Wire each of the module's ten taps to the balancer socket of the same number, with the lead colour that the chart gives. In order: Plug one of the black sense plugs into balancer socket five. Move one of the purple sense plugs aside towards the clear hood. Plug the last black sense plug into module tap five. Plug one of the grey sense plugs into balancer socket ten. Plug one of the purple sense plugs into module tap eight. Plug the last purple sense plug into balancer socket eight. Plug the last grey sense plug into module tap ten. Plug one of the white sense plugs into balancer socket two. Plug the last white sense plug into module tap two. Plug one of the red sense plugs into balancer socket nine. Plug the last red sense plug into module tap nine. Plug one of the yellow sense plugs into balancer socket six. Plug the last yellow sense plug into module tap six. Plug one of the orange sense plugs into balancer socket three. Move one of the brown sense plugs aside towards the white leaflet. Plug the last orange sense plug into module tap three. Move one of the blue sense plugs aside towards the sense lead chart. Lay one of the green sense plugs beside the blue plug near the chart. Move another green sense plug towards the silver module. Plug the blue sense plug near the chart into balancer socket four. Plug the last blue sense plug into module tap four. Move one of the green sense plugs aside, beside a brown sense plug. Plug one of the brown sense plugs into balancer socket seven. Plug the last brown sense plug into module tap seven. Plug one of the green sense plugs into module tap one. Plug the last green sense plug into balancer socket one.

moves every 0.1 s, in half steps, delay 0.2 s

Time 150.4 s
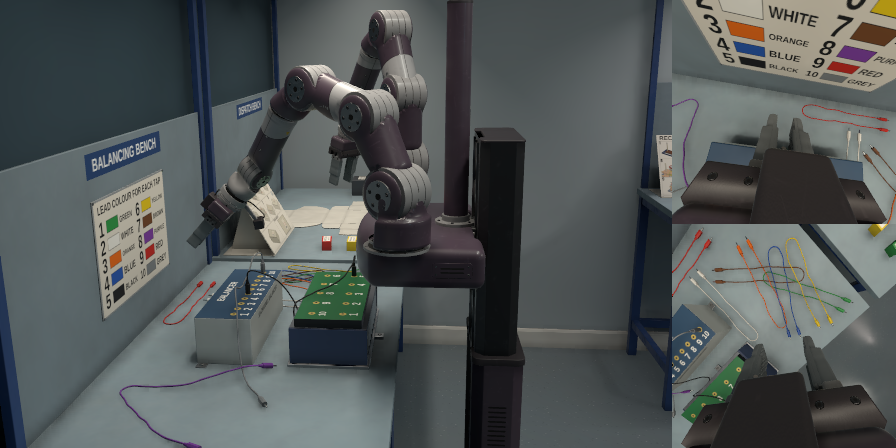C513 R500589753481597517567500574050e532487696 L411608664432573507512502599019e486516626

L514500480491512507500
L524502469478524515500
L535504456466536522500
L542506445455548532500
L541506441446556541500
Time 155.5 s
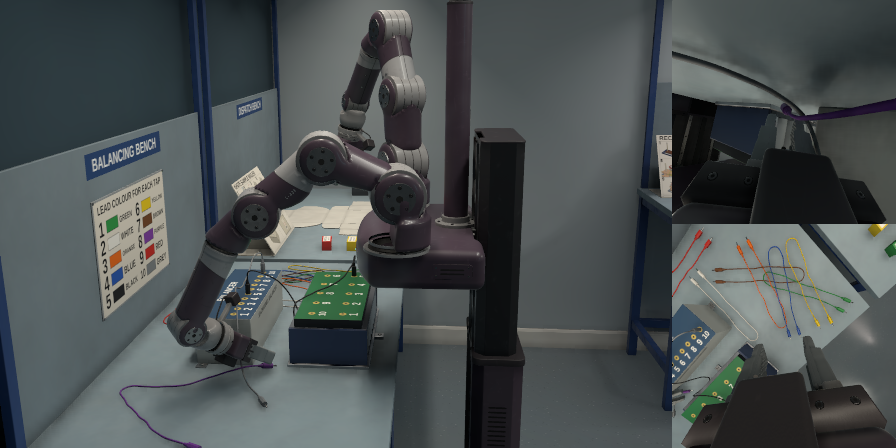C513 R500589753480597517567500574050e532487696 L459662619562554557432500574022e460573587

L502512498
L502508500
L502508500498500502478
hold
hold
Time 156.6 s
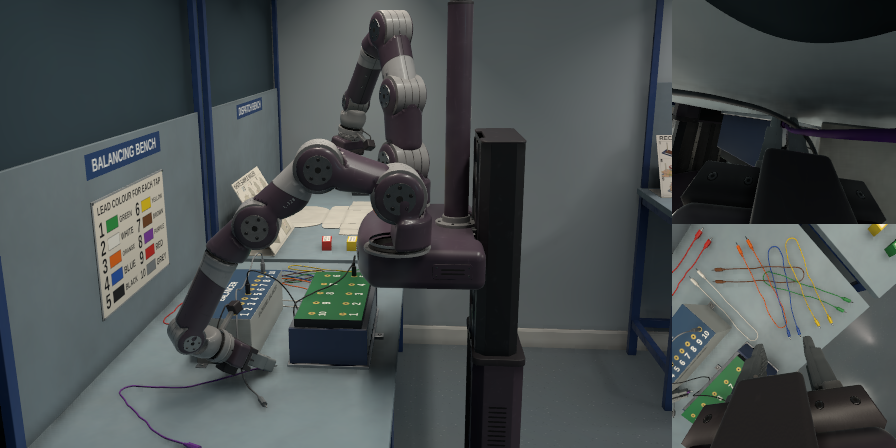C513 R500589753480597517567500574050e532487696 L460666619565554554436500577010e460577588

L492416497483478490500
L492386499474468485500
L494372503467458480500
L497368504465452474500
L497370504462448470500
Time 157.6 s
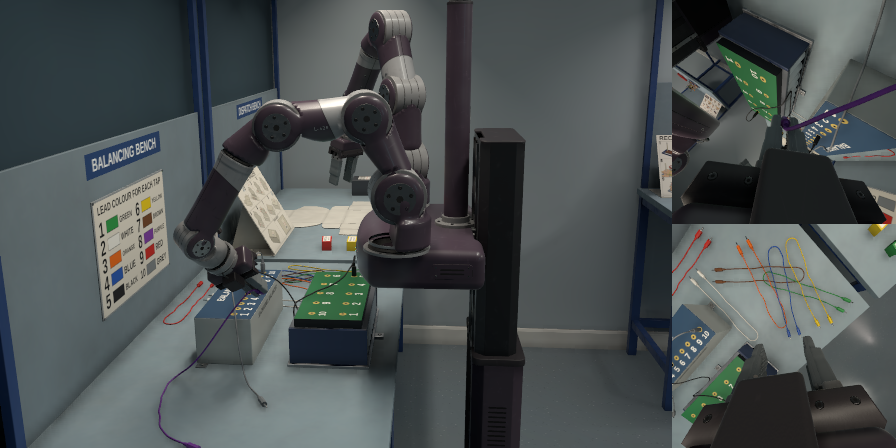C513 R500589753481597517567500574050e532487696 L457623620547565560413544521010e473528586

L496384497472424483500
Re500498500 L500384498477422491500e617400504
Re500500500 L503390508481422492500e614404508
Re500502500 L510428547485430480500e573428517
Re500504498 L513470593490442467500e519456528
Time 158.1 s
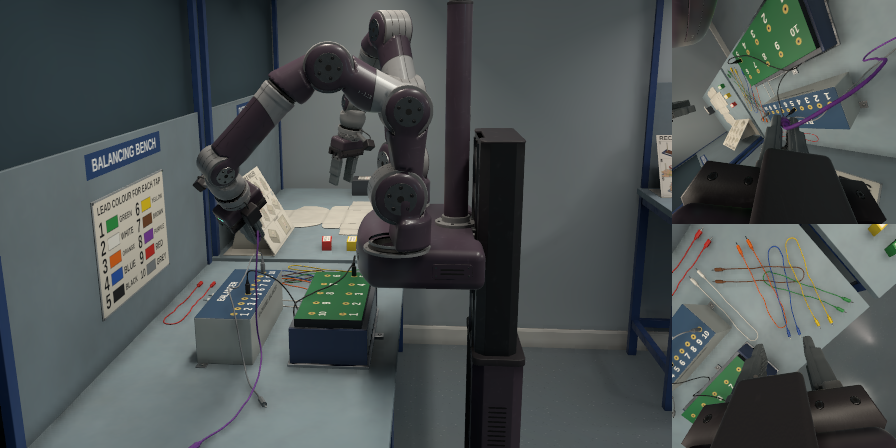C513 R500589753481597517567500574050e532487696 L455590620516577562437556447010e499502586

Re502504498 L516496619495448458500e492476535
L525502624497448458500
L546504617497448456500
L571504606495448456500
L591516584493450455500
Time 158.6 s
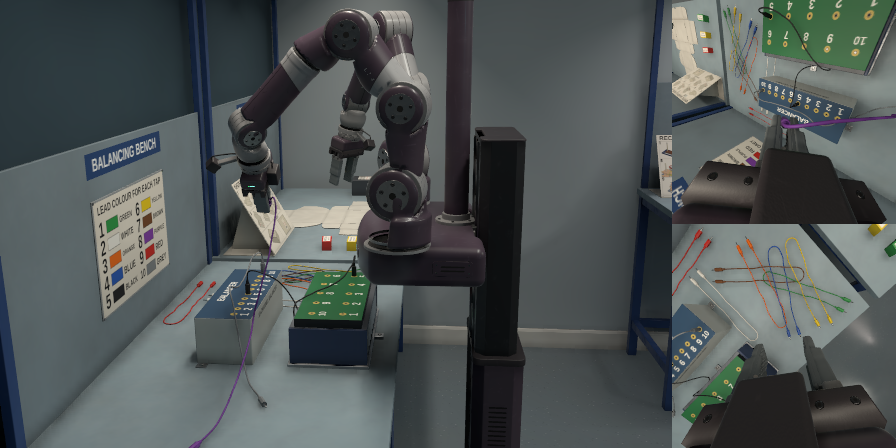C513 R500589753481597517567500574050e532487696 L459582642506581558490558419010e507491594

L598532563488450453500
L583564538480448448500
L559592521473446447500
L533612508472444453500
L520622500473442461500
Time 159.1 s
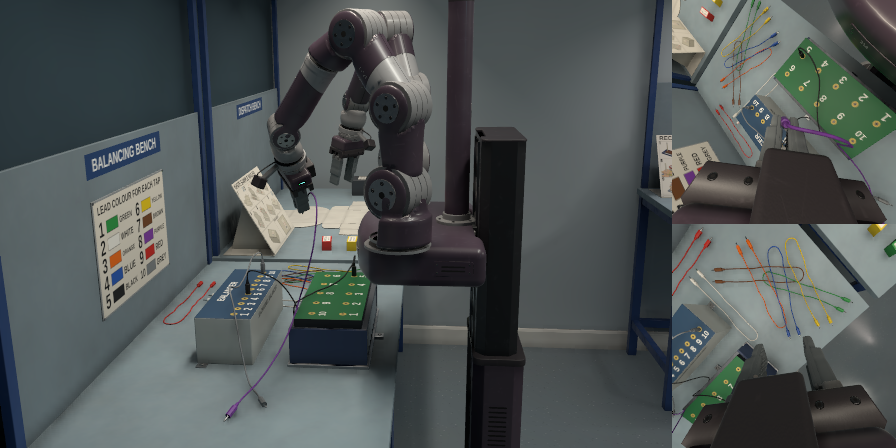C513 R501589753480597517567500574050e532487695 L479590663514584552549540422010e508491603

L514628496478444470500
L513626494486448482500
L509600493491462491500
L507568491496476497500
L503540494
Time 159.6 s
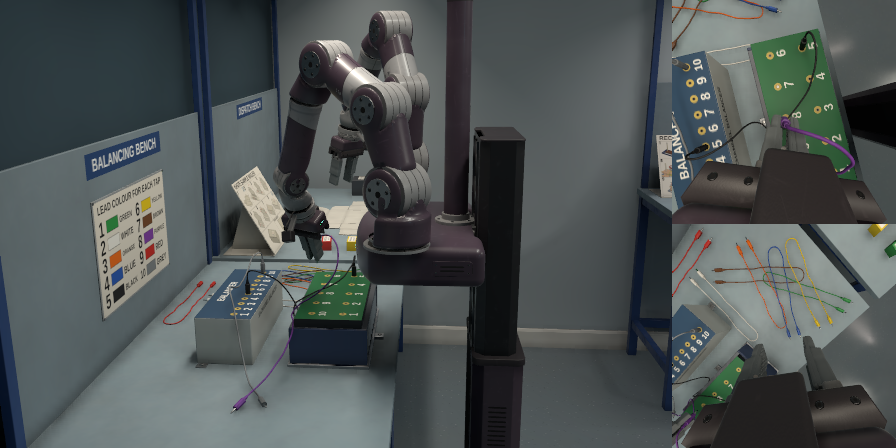C513 R500589753480597517567500574050e532487695 L485621665519588543588504452010e494506620

L502524496500496500500
L500514498
L500508498
hold
hold
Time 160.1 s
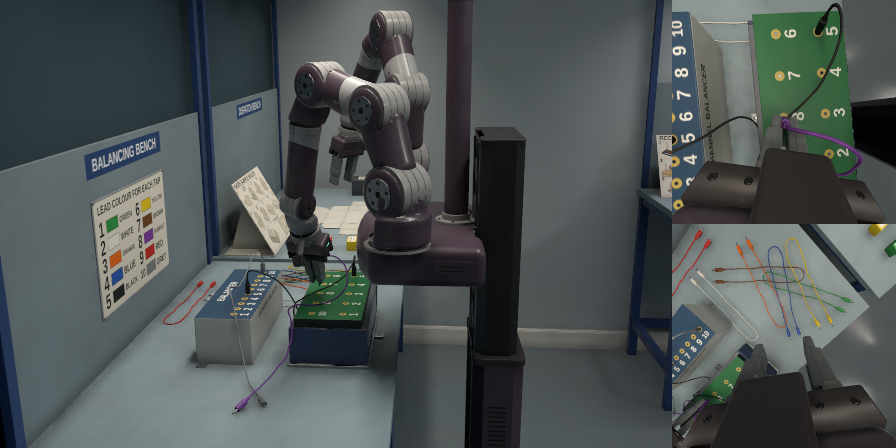C513 R500589753480597517567500574050e532487696 L486632664516589543592501462010e491515624

hold
hold
hold
L502500498
L501504494
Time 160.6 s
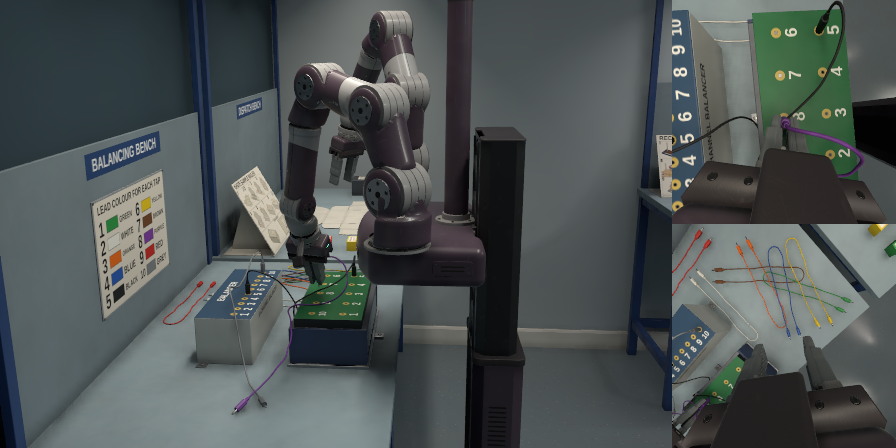C513 R500589753480597517567500574050e532487696 L486633664516589543592501462010e491515624

L499508488500498498500
L499510490
L501512494502500498500
L502510498
L500506498
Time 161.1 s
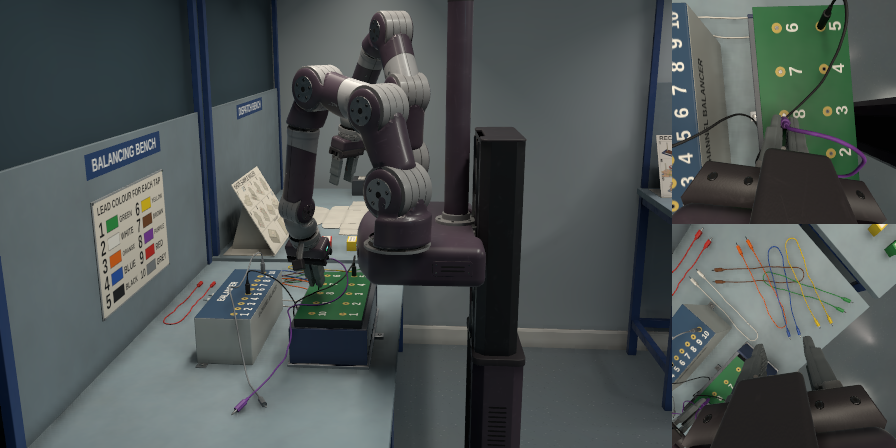C513 R500589753480597517567500574050e532487696 L485634663517589543593500463010e490516624

L498502502
L497500506
L495498509
L495498509
L495498509
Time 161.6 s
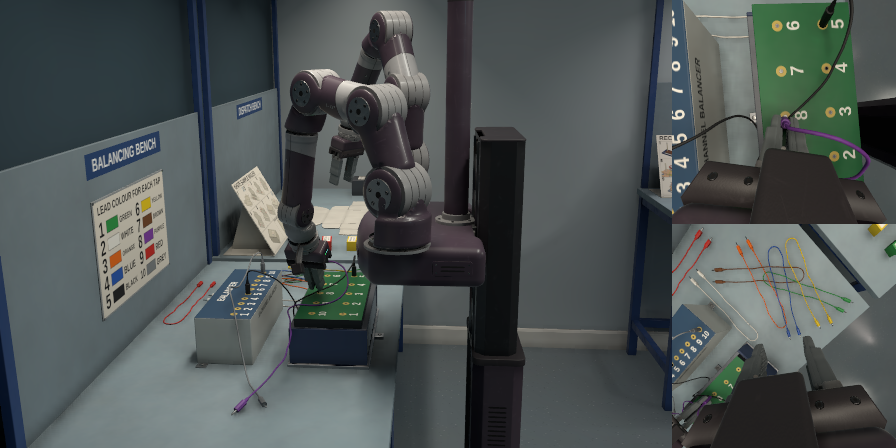C513 R500589753480597517567500574050e532487696 L485636663517588544593500462010e489518625

L495500507
L497500504
L500498500
L505490495500500500500
L509484491
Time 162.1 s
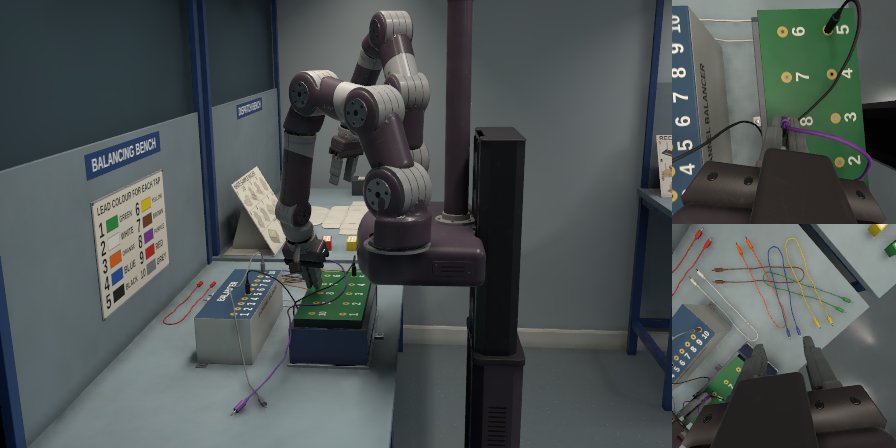C513 R500589753480597517567500574050e532487696 L484636666518588543593500462010e488519626

L512484486
L514488486
L511492491
hold
hold
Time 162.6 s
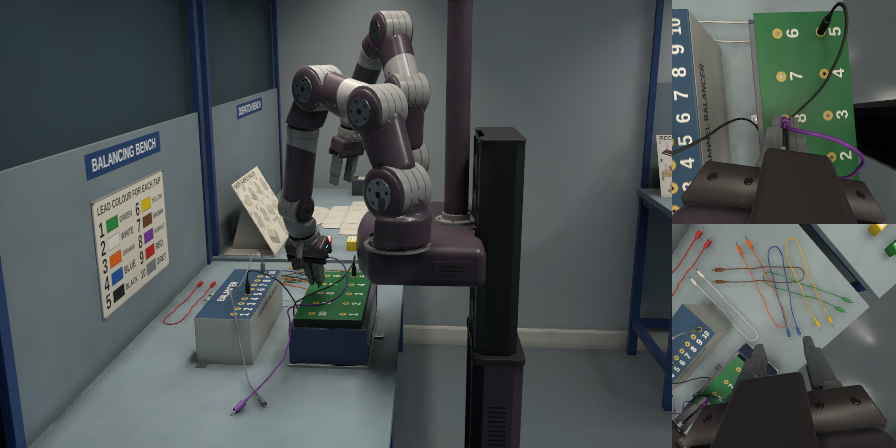C513 R500589753480597517567500574050e532487695 L486633664517588543593500463010e490516624

hold
hold
L497504490
L494508487
L495508489498500500500
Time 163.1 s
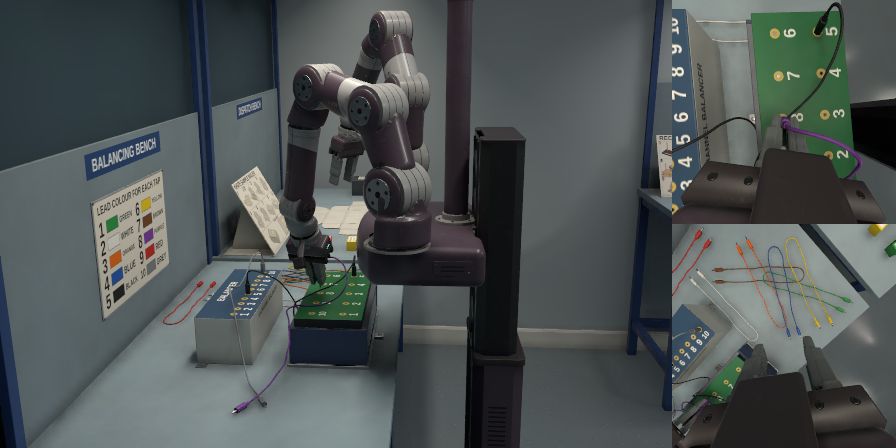C513 R500589753480597517567500574050e532487696 L486633664518588543593500462010e491515624

L497508494
L500508498
L502508500
L500504502
L497500504
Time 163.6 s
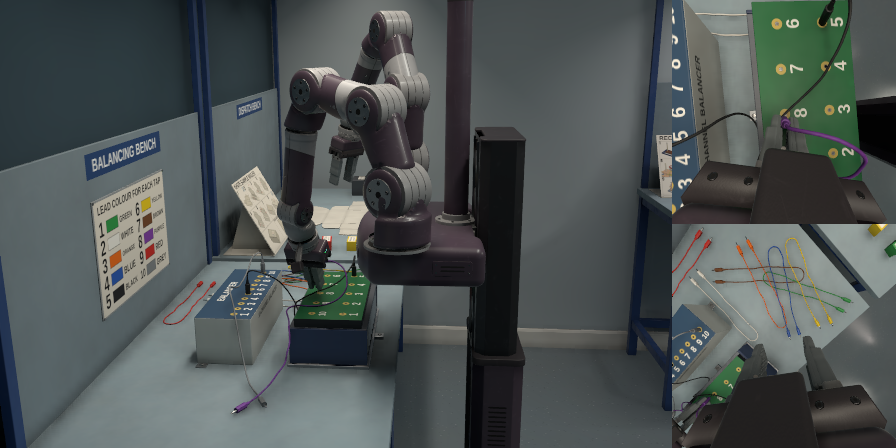C513 R500589753480597517567500574050e532487696 L485636663518589542593500462010e489517624

L495498509
L495498509
L495498509
L495498509
L495498509
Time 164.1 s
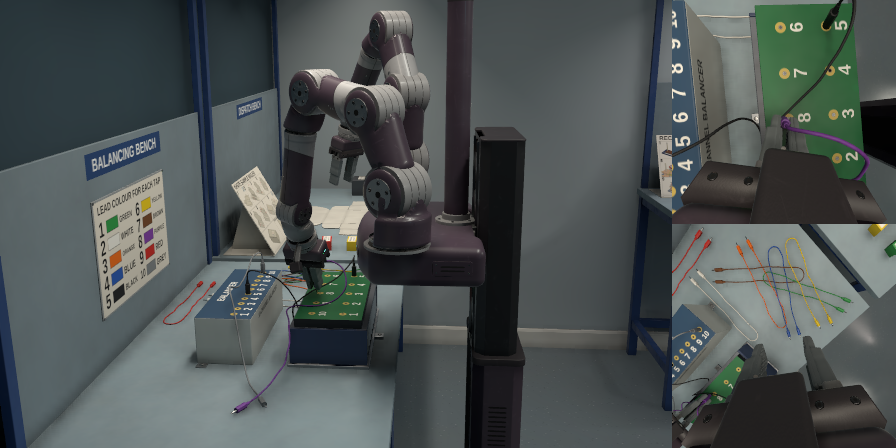C513 R500589753480597517567500574050e532487696 L484636665518589542593500462010e489518626

L497498506
L498498502
hold
L505492493
L511486489
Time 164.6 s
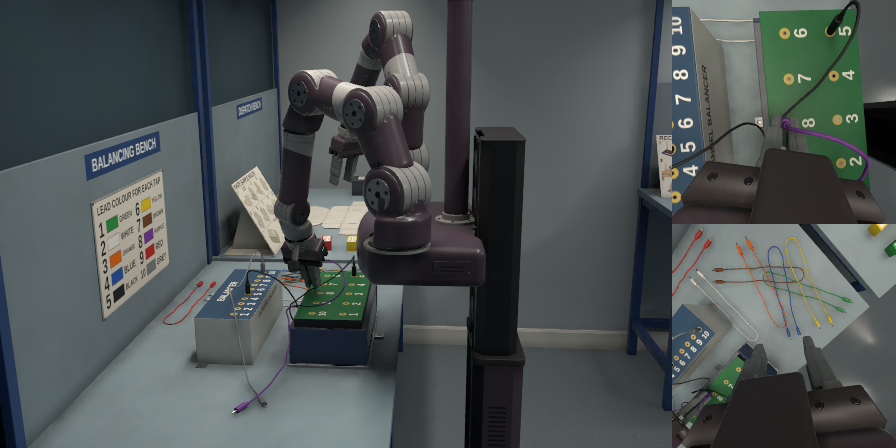C513 R500589753480597517567500574050e532487695 L483636667518589542593500462010e488518627

L516484484
L516486482
L512492486
hold
hold
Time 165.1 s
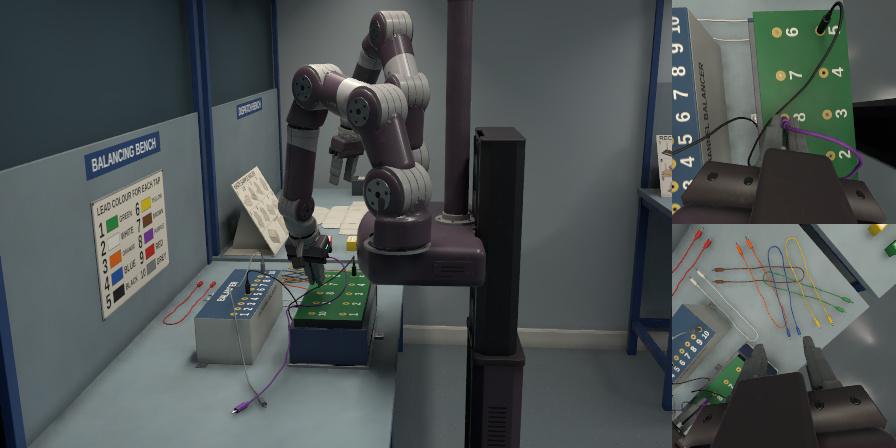C513 R500589753480597517567500574050e532487695 L486633664517589543593500463010e490516625

hold
L499506494496500502500
L499512492492500503500
L501512494
L502508500
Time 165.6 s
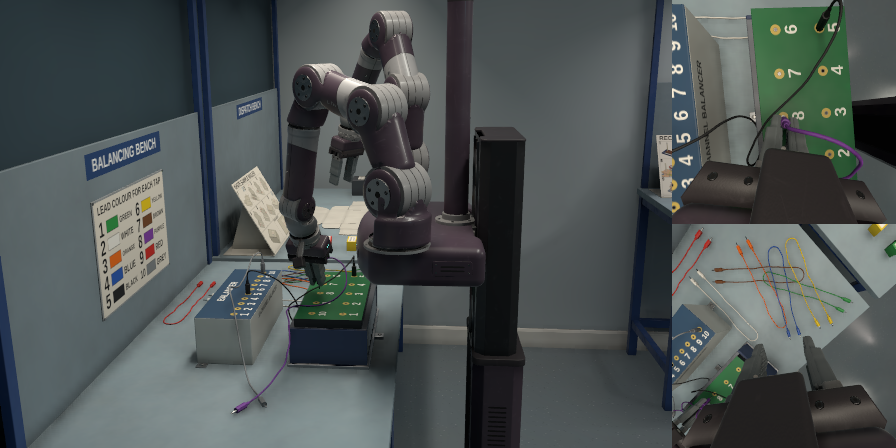C513 R500589753480597517567500574050e532487696 L486634663517590541593500462010e490515625

L502504502
L502504502
L502506500
L502508498
L500510498
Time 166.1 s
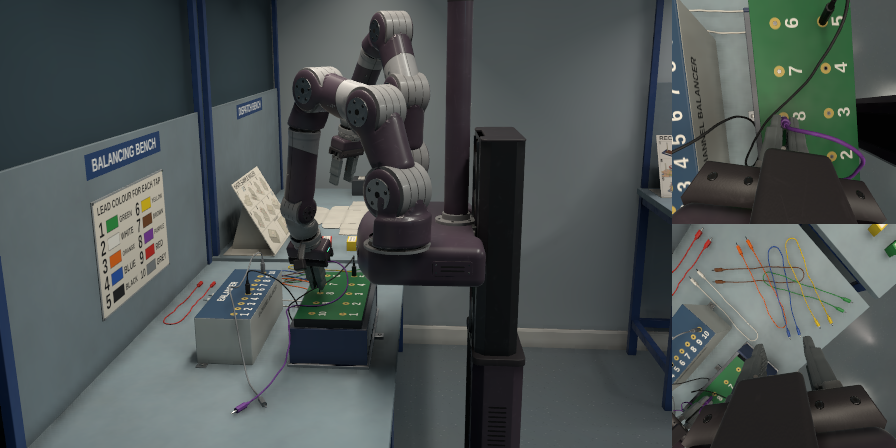C513 R500589753480597517567500574050e532487696 L486636664517591539593499462010e490517626

L500514496
L499518494
L499518494
L499518494
L499522494
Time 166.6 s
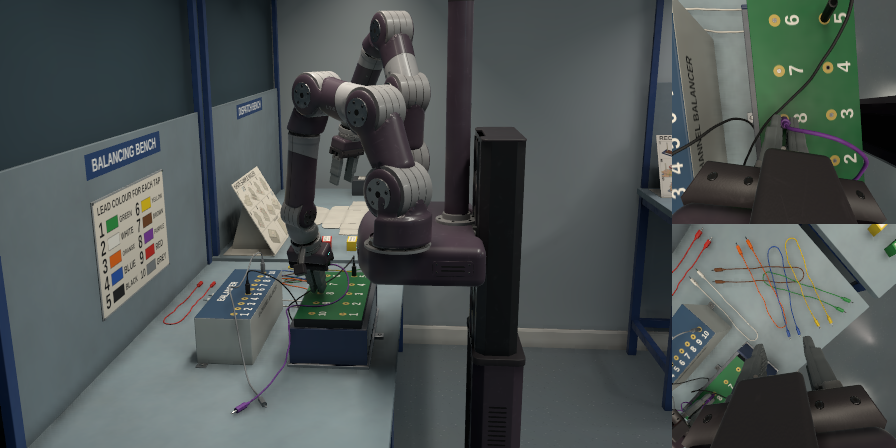C513 R500589753480597517567500574050e532487695 L486638664517590540593499462010e489519627

L499522494
hold
hold
hold
hold
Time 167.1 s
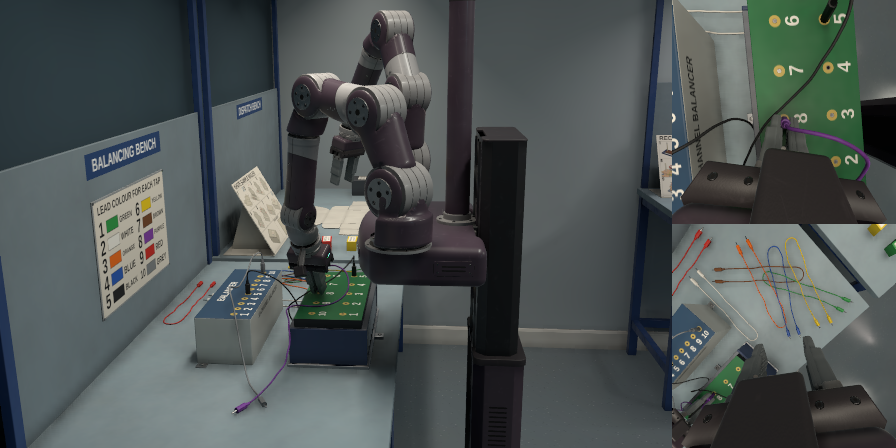C513 R501589753480597517567500574050e532487696 L486639664517589541593500462010e489520627

hold
L500510496496500500500
L500502498500500500510
L500498498500500500507
L500494498502500500500
L502490498512500497500
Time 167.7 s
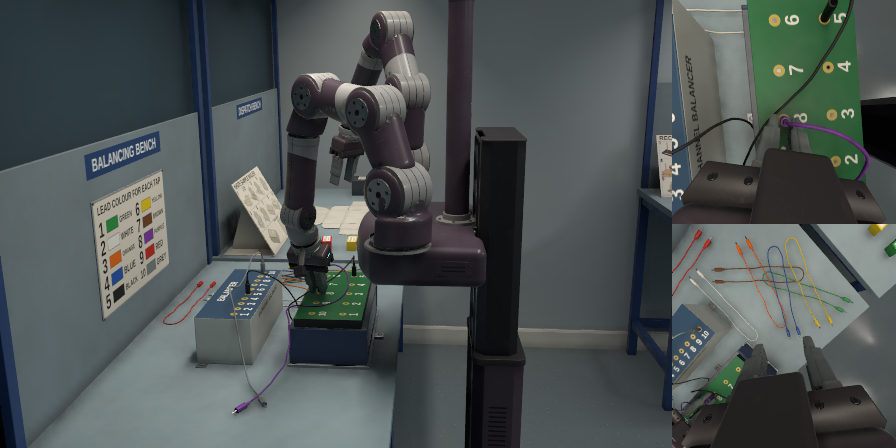C513 R500589753480597517567500574050e532487695 L486639664517589541593499462020e489521627

L502484498521500493500
L500486498517500494500
hold
hold
L502500498
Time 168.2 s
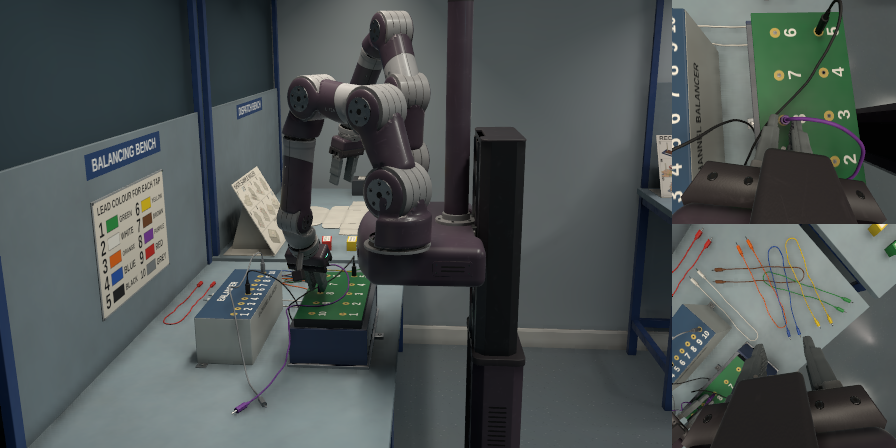C513 R500589753480597517567500574050e532487695 L486637664520584551593500462017e487521623

L502500498500500500483
hold
hold
hold
hold
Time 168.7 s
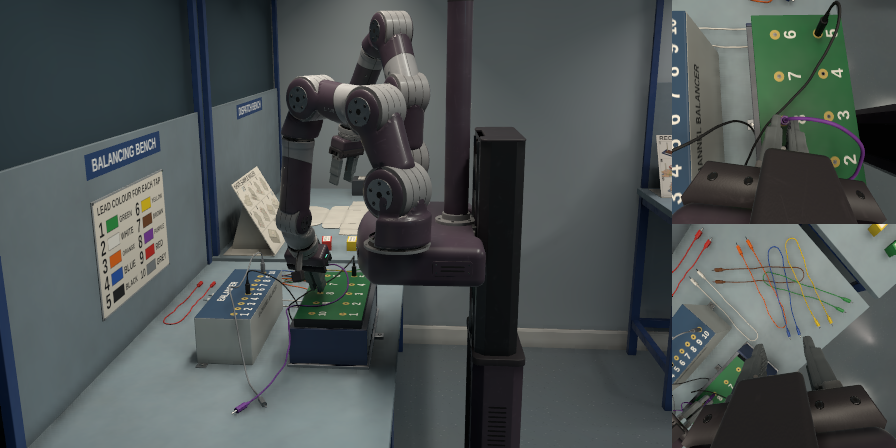C513 R500589753480597517567500574050e532487695 L486637664521584551593500462010e487521623

L502494496
L502490496
L502484496
L502480498
L502478498
L502484498
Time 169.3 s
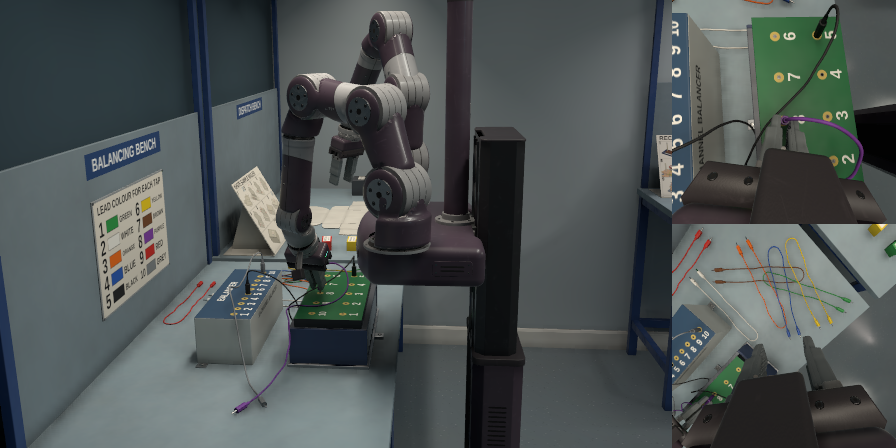C513 R500589753480597517567500574050e532487695 L486635664520584551593500462010e488520622

hold
L502496498
hold
hold
hold
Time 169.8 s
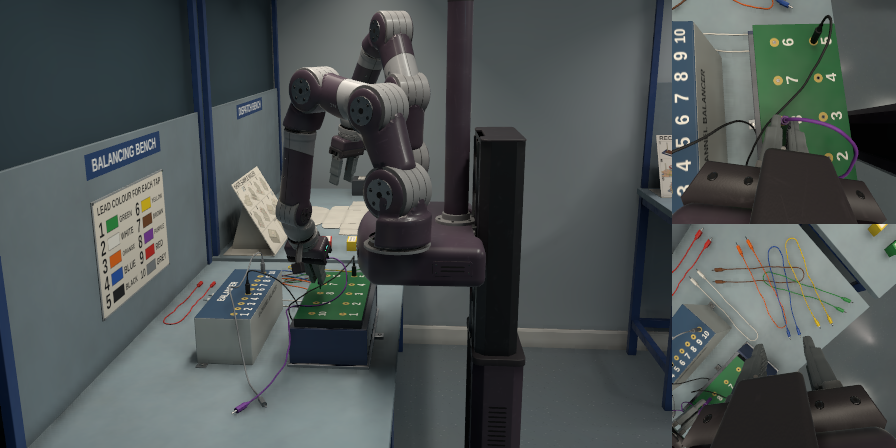C513 R500589753480597517567500574050e532487696 L486632664521584551593500462010e489517622

hold
hold
L500500496
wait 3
L494490515
L487484530502500500500
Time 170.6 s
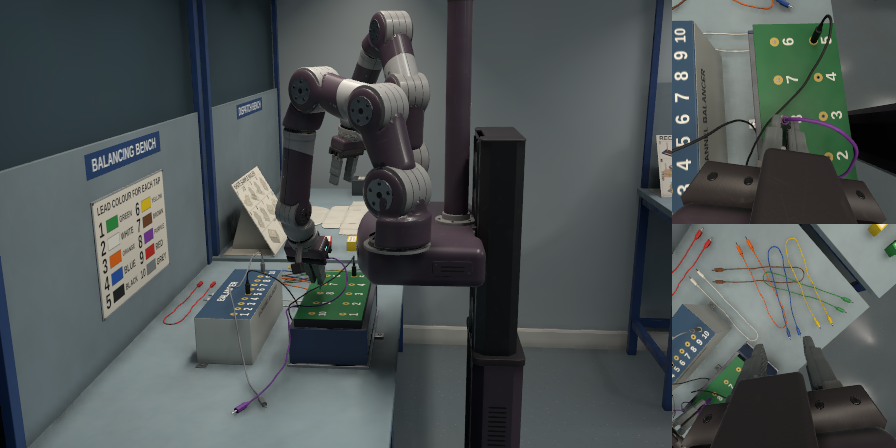C513 R500589753480597517567500574050e532487696 L486632664521584551593500462010e489517621

L489500524
L495520509504500502500
L500522500
L502510496
L505502491
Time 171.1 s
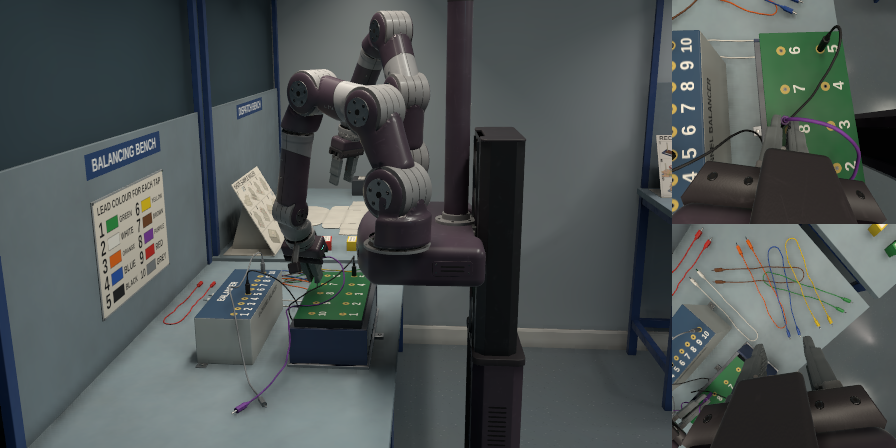C513 R500589753480597517567500574050e532487695 L484633668521583552592501462010e488518624

L509498489
L511498489
L510498487
L510498487
L508498487
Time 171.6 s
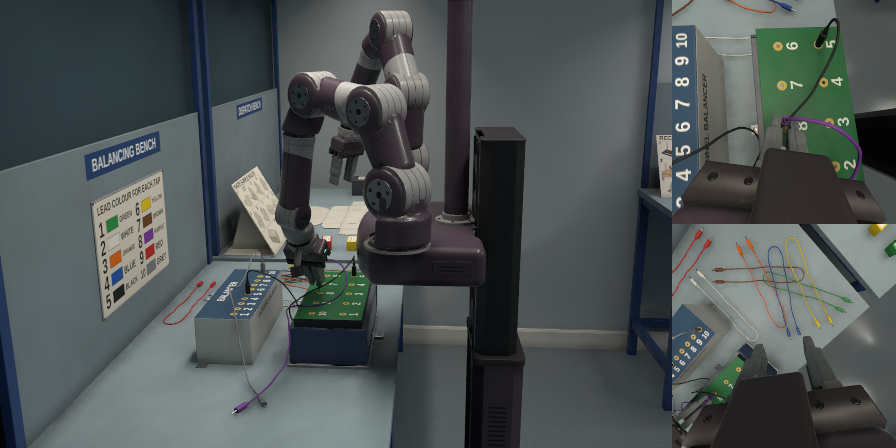C513 R500589753480597517567500574050e532487696 L485634667520583552593501462010e488519623

L508500487
L510500487
L510500487
L510498487
L508498485
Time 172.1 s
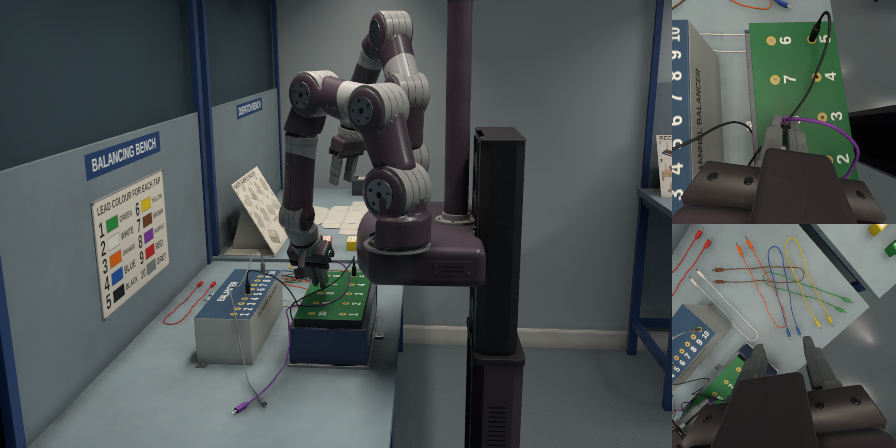C513 R500589753480597517567500574050e532487696 L488634664520583552593501462010e489519622

L508498487
L507500491
L503498496
L496494500
L489488505
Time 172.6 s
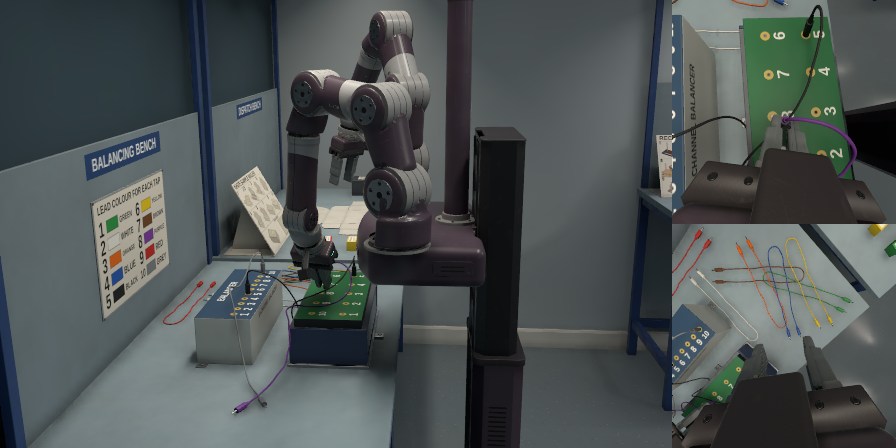C513 R500589753480597517567500574050e532487696 L490634661520583552593501462010e490518621

L485486510
L483488512
L489492507
L496496502
hold
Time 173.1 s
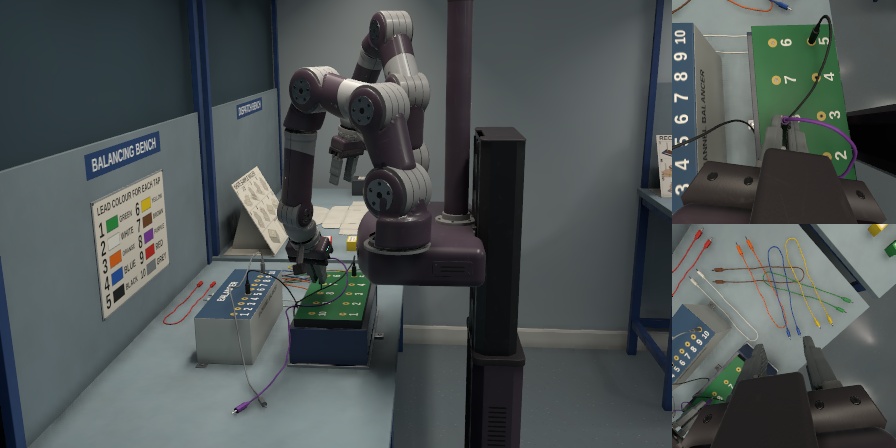C513 R500589753480597517567500574050e532487696 L486632664520583552593501462010e489517621

hold
L505500487
L506502479
L504508481
L503514490
L502512496
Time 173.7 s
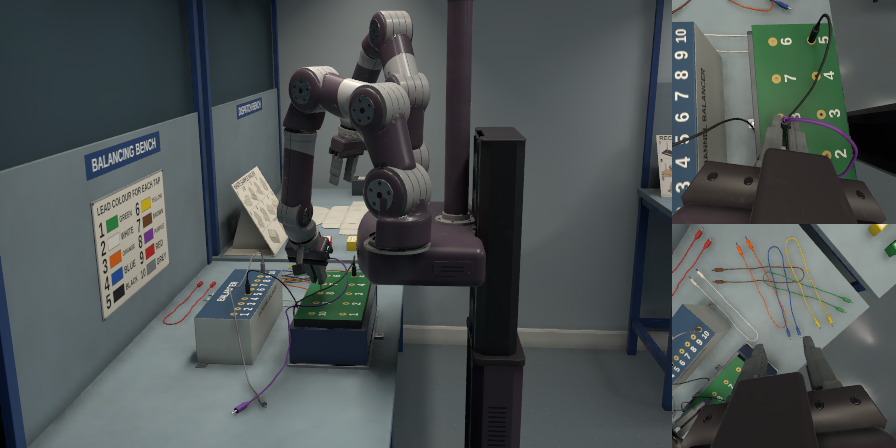C513 R500589753480597517567500574050e532487696 L487632663520583552593501462010e489517620

L500504500
L497500504
L493500507
L491498509
L491498511
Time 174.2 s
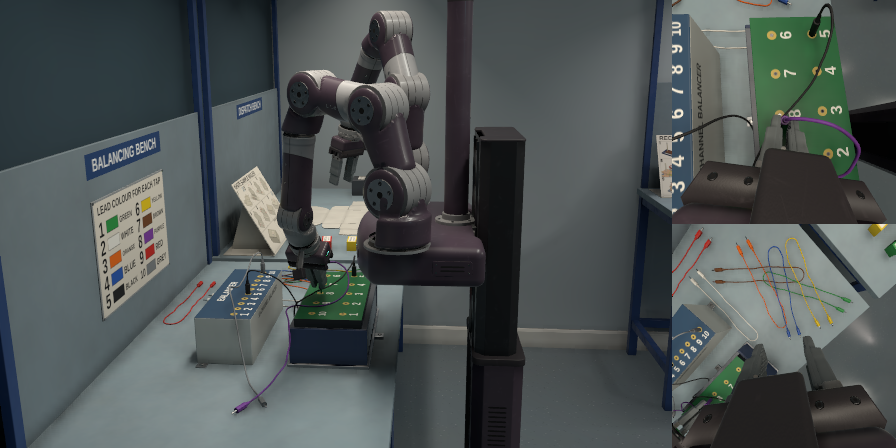C513 R500589753480597517567500574050e532487696 L487634662520583552593501462010e488519621

L491498511
L491498511
L493498509
L493498509
L491498511
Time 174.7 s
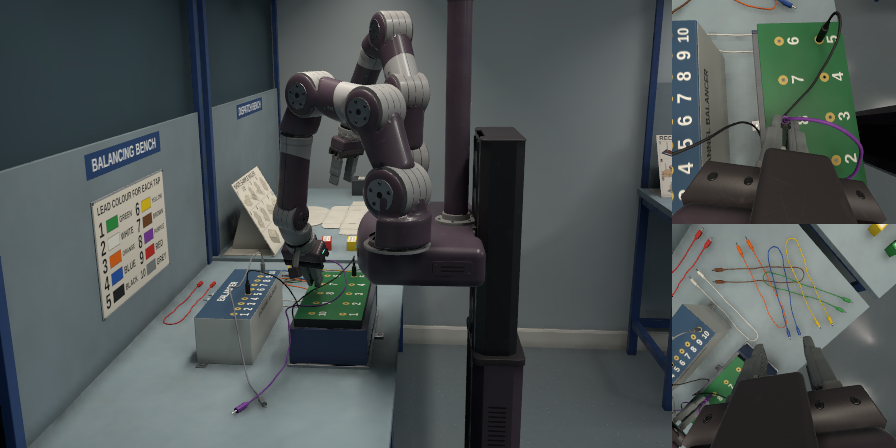C513 R500589753480597517567500574050e532487696 L484634665520583552593501462010e487519622

L491498511
hold
hold
L507494491
L514488484
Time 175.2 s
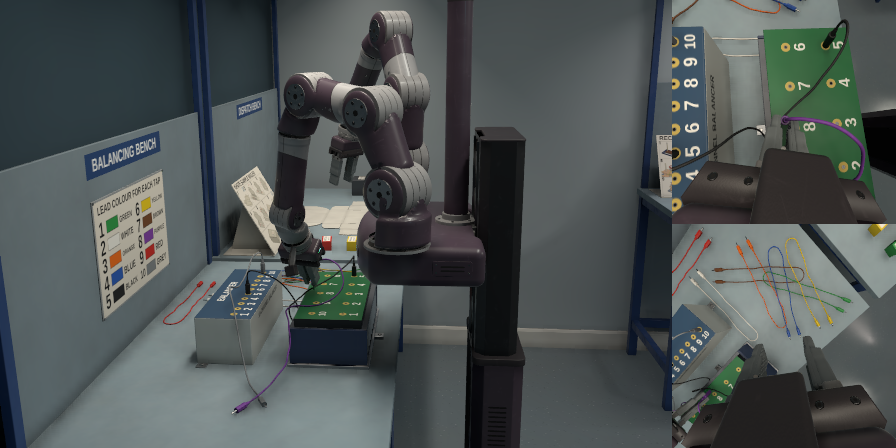C513 R500589753480597517567500574050e532487696 L482634668520583552593501462010e486520624

L520486480
L522488479
L516492486
hold
hold
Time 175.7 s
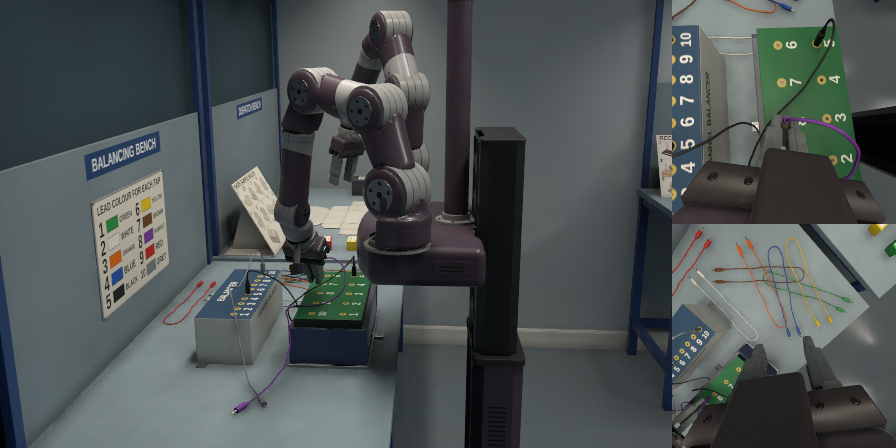C513 R500589753480597517567500574050e532487696 L485632665520583552593502462010e488517622

hold
L500502496
L499506494
L499510494
L500510496
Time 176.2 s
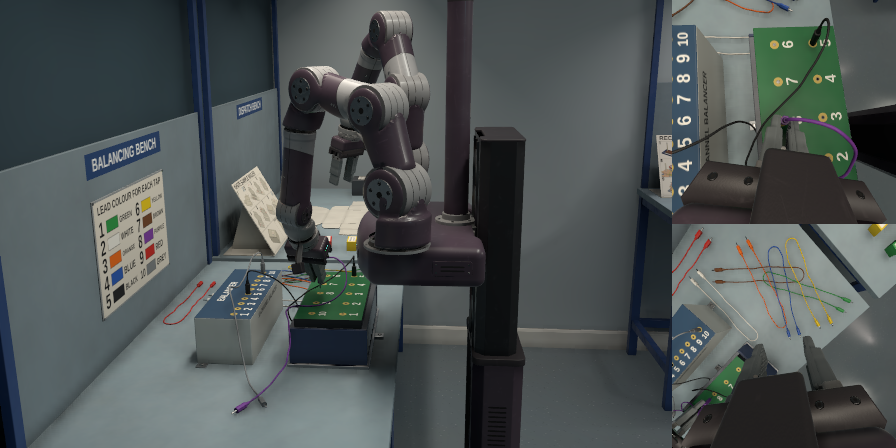C513 R500589753480597517567500574050e532487696 L486632664520583552593501462010e489517621

Re500498500 L500508498e502510498
L502504500
L502504502
L502504504
L502506502
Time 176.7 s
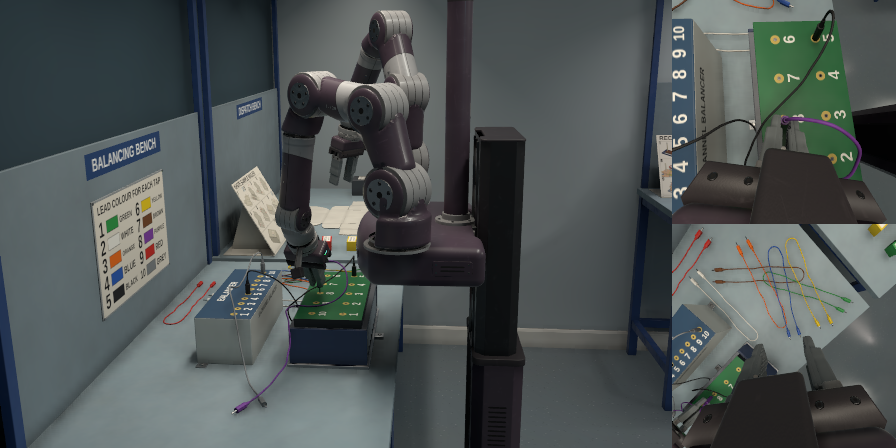C513 R500589753480597517567500574050e532487696 L486634664520583552593501462010e488519621

L502508498
L502514498
L500516498
L500516498
L500516498
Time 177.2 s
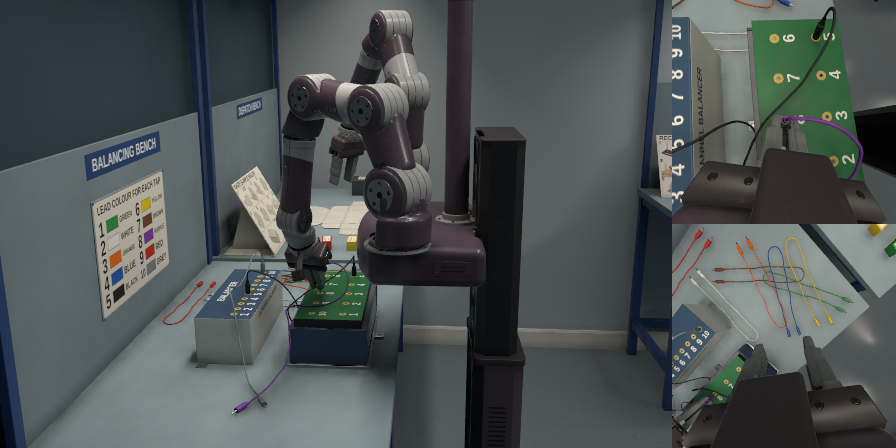C513 R500589753480597517567500574050e532487696 L486636664520583552593501462010e488521622

L500520498
L500522498
L500518498
hold
hold
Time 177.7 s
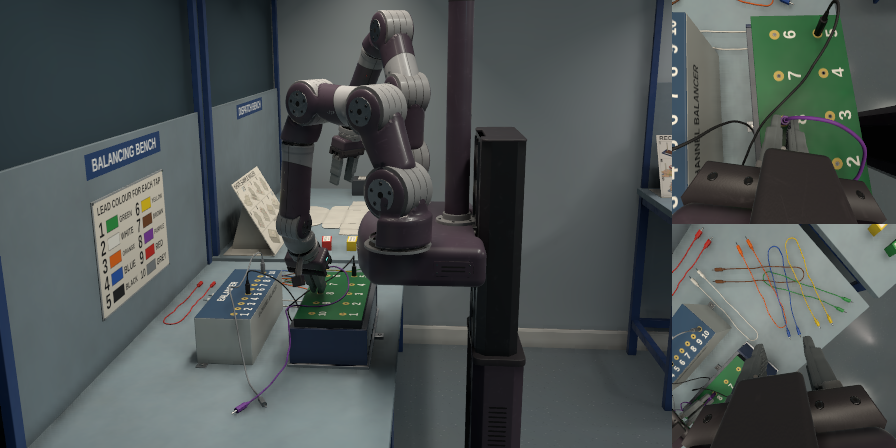C513 R501589753480597517567500574050e532487696 L486638664521582554593502462010e486523622

L500508498
L500500498
L500496498
hold
L500496496
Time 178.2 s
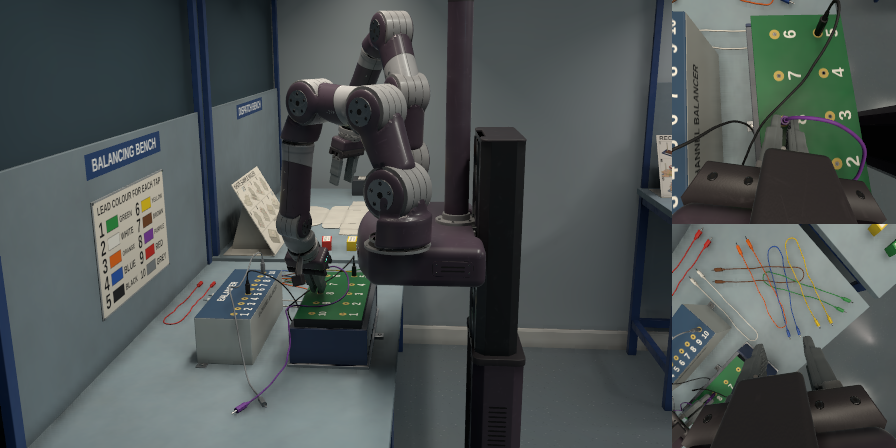C513 R500589753480597517567500574050e532487696 L486638664520583553593501462010e487523622

hold
hold
L500500496
L500504496500500500510
L500504496500500500509
hold
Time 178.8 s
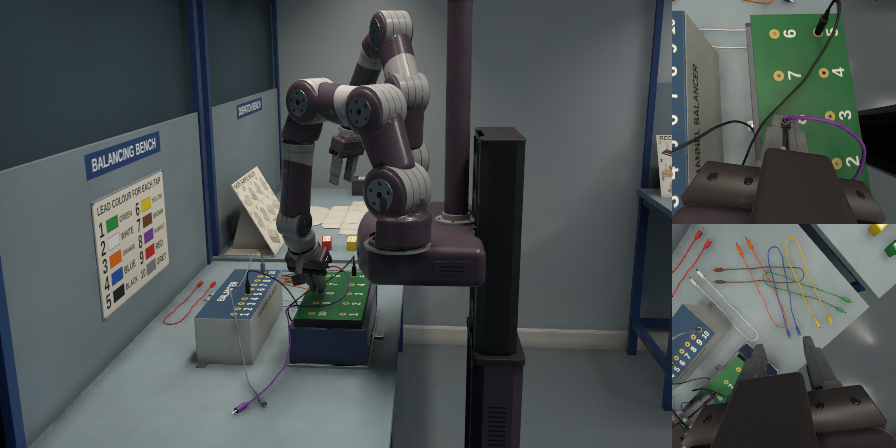C513 R500589753480597517567500574050e532487696 L486638664520583552593501462010e487523623

hold
L502498498
L501490494500498500500
L499478488500496500500
L493448473500492500500
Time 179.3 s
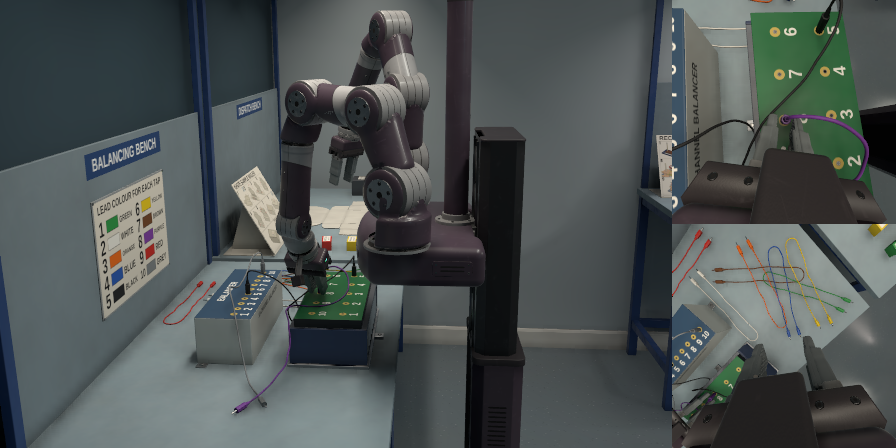C513 R500589753480597517567500574050e532487696 L486639664520583552593501462019e487523623

L487418459502486502500
L480390454502482504500
L476378454505482507500
L460392448511478523500
L440418441515474541500e579450422
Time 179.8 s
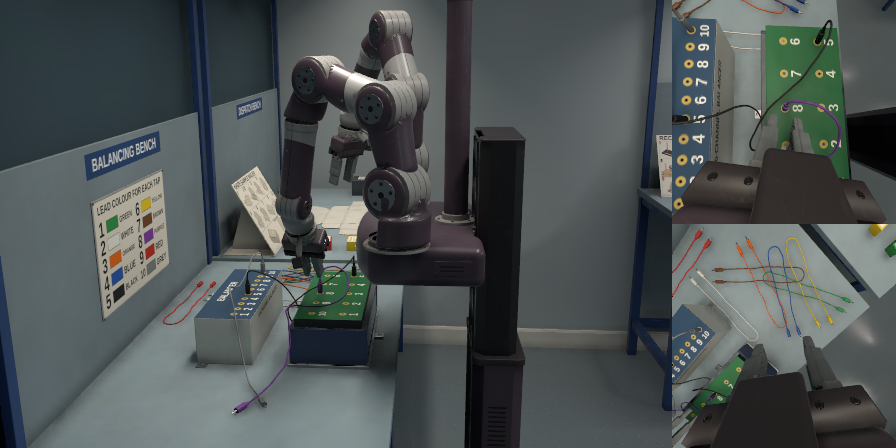C513 R500589753481597517567500574050e532487696 L483622657514583555596503471019e493508612

L427454430508472547500e558474443
L420482423496472547500e534492464
Re502502496 L422498423485476542500e527504475
L429502426477480539507e520506483
Re500498500 L437508429472486536500e509508493
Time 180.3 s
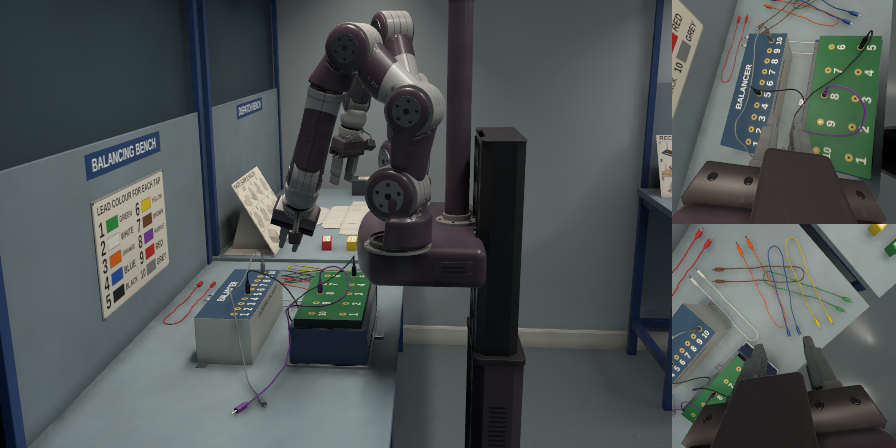C513 R501589753480597517567500574050e532487695 L468604641475577559593535494019e508497596

Re500496500 L445514430468488532506e498512498
Re500496502 L451522429465490528500e488516503
L457528431461492525505e473516511
L461536428456494521500e454520520
L465546426450496520506e435528530
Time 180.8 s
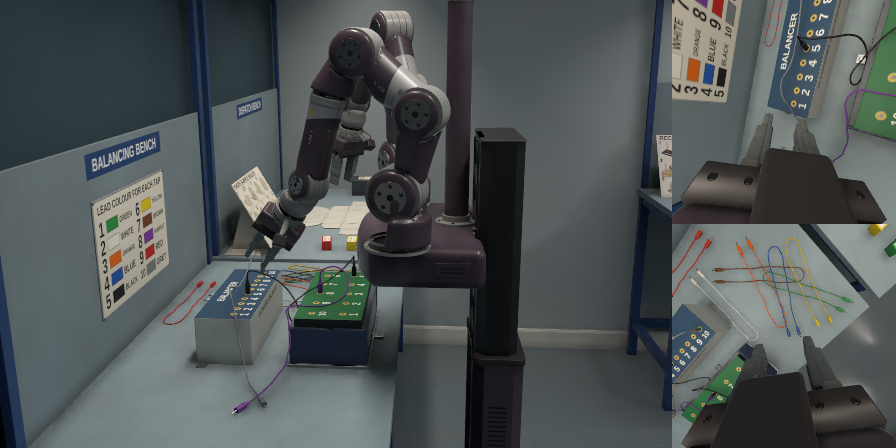C513 R500589753480597517567500574050e532487695 L453607625448576539581559494031e508499594

Re502502500 L472562417439498515500e416546542
L479574408429498511507
L490586398420498502500
L499590393416496492500
L511594394419494482500
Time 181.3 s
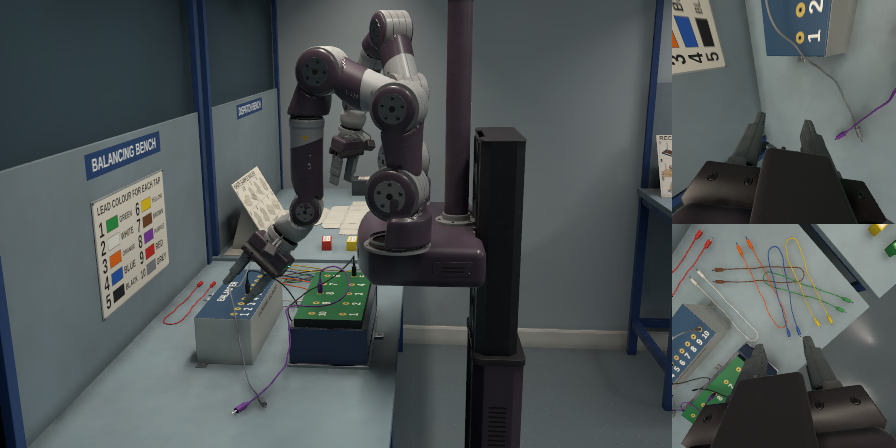C513 R500589753480597517567500574050e532487696 L444621604434575499570561464049e491509601

L520596399426492475500
L523600411438488471500
L523596427450486472500
L517574454470490481500
L509550477487494492500
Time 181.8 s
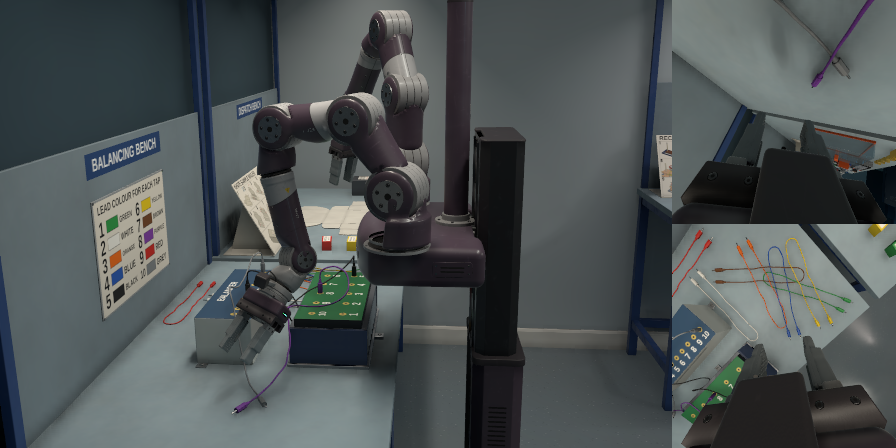C513 R500589753480597517567500574050e532487696 L446646578448568449579515441049e469537612

L505524491
hold
L504500498
hold
L502500498500500500478
